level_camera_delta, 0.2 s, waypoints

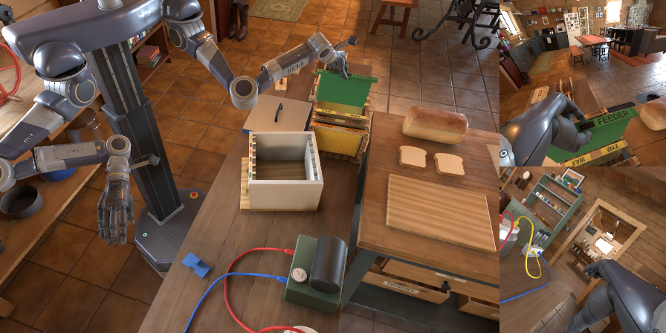R -346 772 440, 8 82 -57, 12 -57 -81, 96, tips 15 -12 123, 21 106 124, 4 106 125, -13 107 122, -28 104 102. L 370 715 1099, 50 86 -8, -24 5 -97, 6, tips 14 -31 124, 15 -60 126, 6 -44 64, -10 -41 57, -22 -41 51. Base. Camera 1065, -1 76 65, 100 1 0

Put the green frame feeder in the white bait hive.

R499501499500500500500t500500500i500500500r500500500 L466496450500496500494t503484495i502516494m500499499r500499499l500499499 B500500500
